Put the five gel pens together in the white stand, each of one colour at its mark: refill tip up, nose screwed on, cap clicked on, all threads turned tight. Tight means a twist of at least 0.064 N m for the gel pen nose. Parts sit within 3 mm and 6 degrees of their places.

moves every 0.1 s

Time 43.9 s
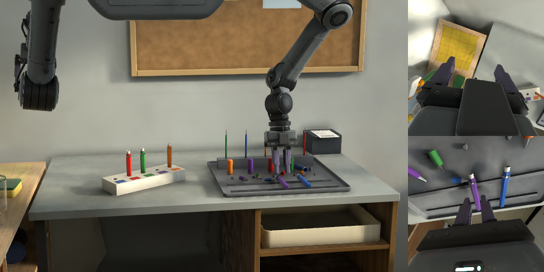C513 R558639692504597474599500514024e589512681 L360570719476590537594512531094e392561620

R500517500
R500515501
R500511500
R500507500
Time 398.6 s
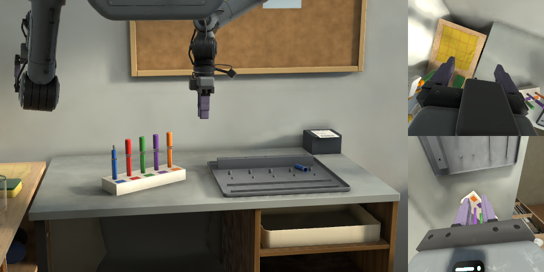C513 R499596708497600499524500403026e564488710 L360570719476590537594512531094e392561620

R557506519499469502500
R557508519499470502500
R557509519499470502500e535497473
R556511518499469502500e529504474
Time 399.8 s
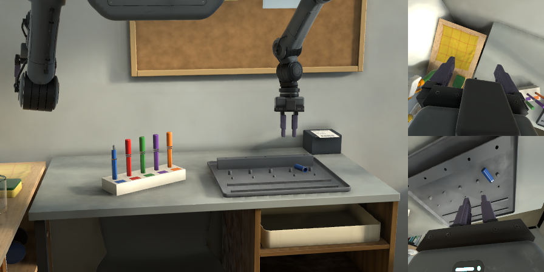C513 R570620731500598483600500504026e583495696 L360570719476590537594512531094e392561620

R525534506496471499500e473533512
R516531504496474499500e472531510
R510526502497478498500e475528508
R505520501498484498500e480521505
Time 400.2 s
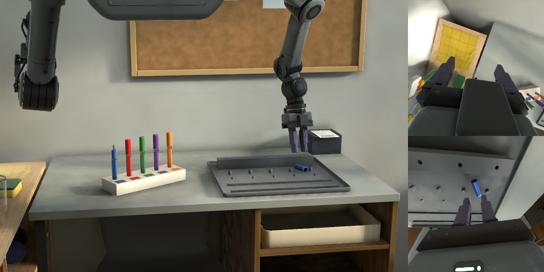C513 R578632733508597478592501539026e571508700 L360570719476590537594512531094e392561620

R502514500498490498500e484515503
R501508500499495499500e491508501
hold
hold
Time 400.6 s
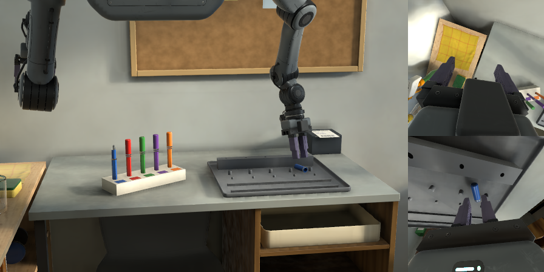C513 R579637733513597477586500551026e567513700 L360570719476590537594512531094e392561620

hold
hold
hold
hold
R499505500
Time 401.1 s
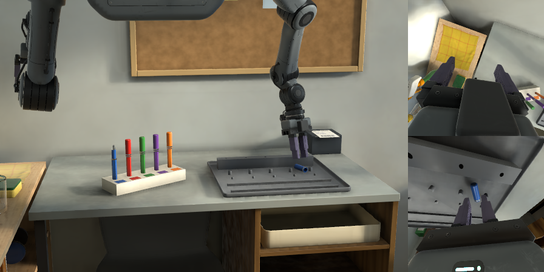C513 R579637733513597478586500550026e567512700 L360570719476590537594512531094e392561620

R499512500
R499517500
R499518500
R500515500
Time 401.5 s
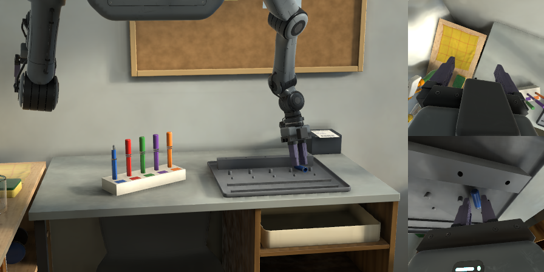C513 R579644733513597477586500550026e560519700 L360570719476590537594512531094e392561620

R501511500
R501507501
R500504500
hold
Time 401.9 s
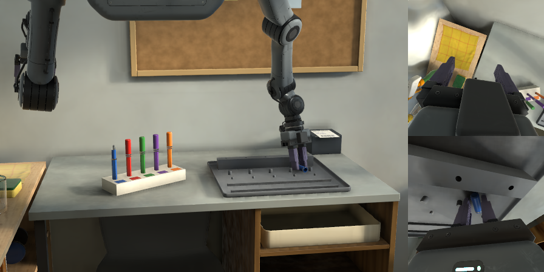C513 R579647733513597477586500550026e556524699 L360570719476590537594512531094e392561620

hold
R500500500500500500474
hold
hold
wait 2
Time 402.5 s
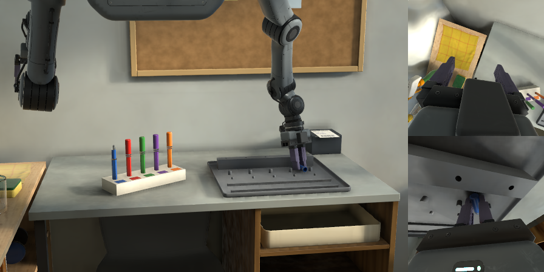C513 R579647733513597477586500550017e556524699 L360570719476590537594512531094e392561620

hold
hold
hold
R501492500
R499484499
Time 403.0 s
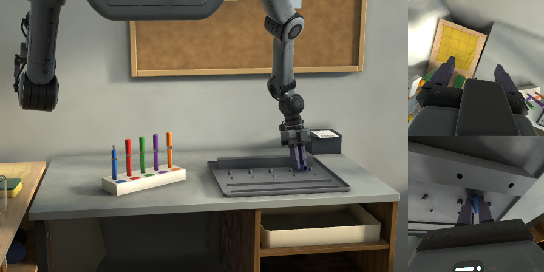C513 R579645733513597478586500550017e558522699 L359570719476590537594512531094e392561620

R489482497503499501500
R475484491505498503500
R461485486508497505500
R453485483510496507500
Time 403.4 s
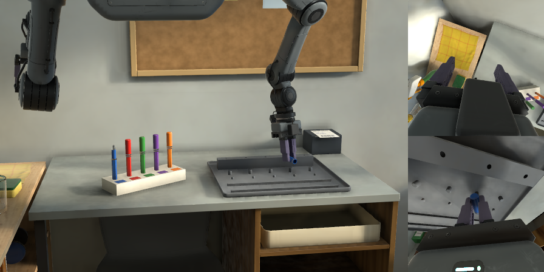C513 R567638729509599488584499554017e574510697 L360570719476590537594512531094e392561620

R447485481511496508500
R444485480511496509500
R442486478510496509500
R442486478510496508500e509497492
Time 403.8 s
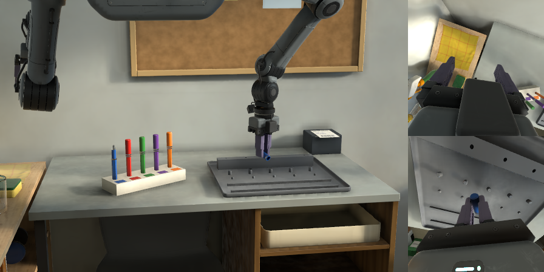C513 R542631720497600504581500559017e585504691 L360570719476590537594512531094e392561620

R443486478511496508500e505499495
R443486479511496509500
R444486478510496509500
R443486479510496509500
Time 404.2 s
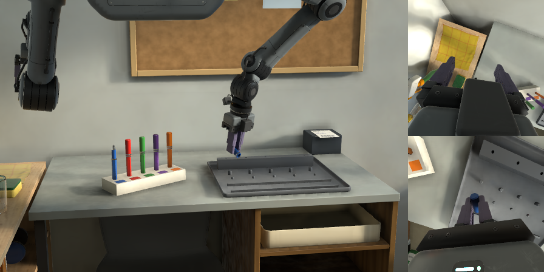C513 R517625710484597520577500563017e586505689 L360570719476590537594512531094e392561620

R443486479510496509500
R443486479510496509500e488515504
R442486478510496509500e483518506
R443486478510496509500e480521505
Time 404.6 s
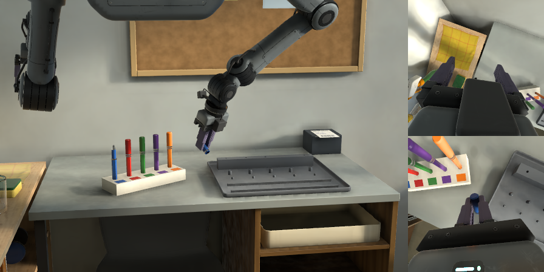C513 R492618701470590532573500568017e581512690 L360570719476590537594512531094e392561620

R443486478510496509500e476524505
R443486478510496510500e470527506
R443486478510496510500e469533499
R443486478510496510500e464536495
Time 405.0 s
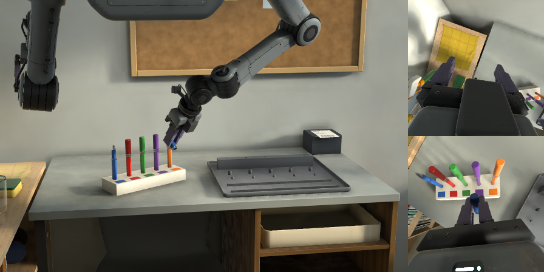C513 R467612691456579542569500572017e568524692 L360570719476590537594512531094e392561620

R443486477510496510500e461539490
R443486478510496510500e457538487
R445487479509496510500
R448487481509496510500
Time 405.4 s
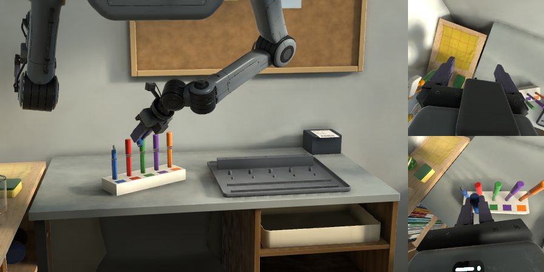C513 R443606681442566549565500576017e550539687 L360570719476590537594512531094e392561620

R454488483509497511500
R461490484509497511500
R468492487508497509500
R474494490507497508500
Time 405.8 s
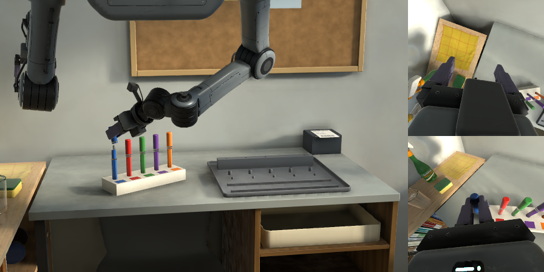C513 R428602675432551553561500579017e534547681 L360570719476590537594512531094e392561620

R482496493505497506500
R489499495503498504500
R494500498e493500500
hold
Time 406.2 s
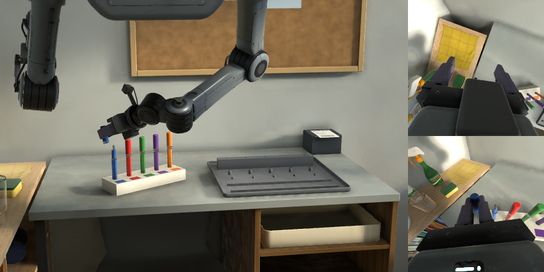C513 R422601673428544553559500581017e529549679 L360570719476590537594512531094e392561620

hold
hold
hold
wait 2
R503500509
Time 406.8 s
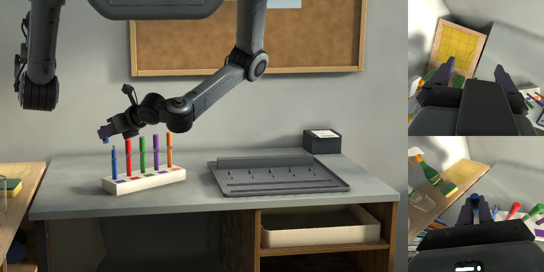C513 R422601673428544553559500581017e529549679 L360570719476590537594512531094e392561620

R505501518
R506502523
R506503521
R505504517
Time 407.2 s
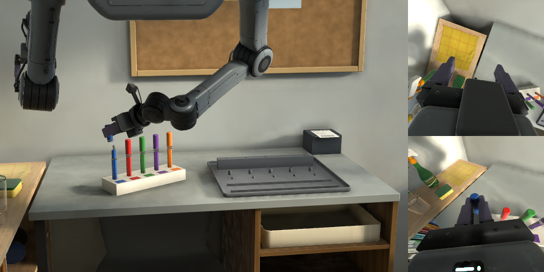C513 R424602681428544553559500581017e533546684 L360570719476590537594512531094e392561620

R503505513
R501506509
R500507505
R499509502
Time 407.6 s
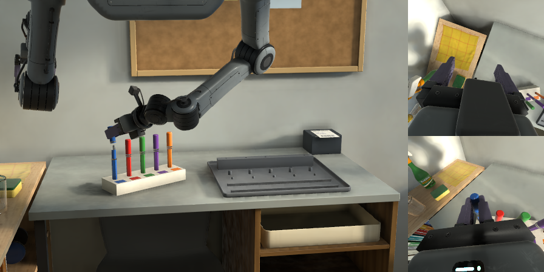C513 R425605686428544553559500581017e535544685 L360570719476590537594512531094e392561620

R499510500e501505494
R499509500e503506492
R500507501e504505492
R500505500
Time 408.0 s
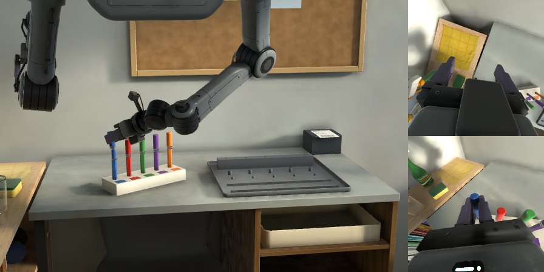C513 R425609686428544553559500581017e535547682 L360570719476590537594512531094e392561620

R501502500
R503501498
R505500496
R504500496
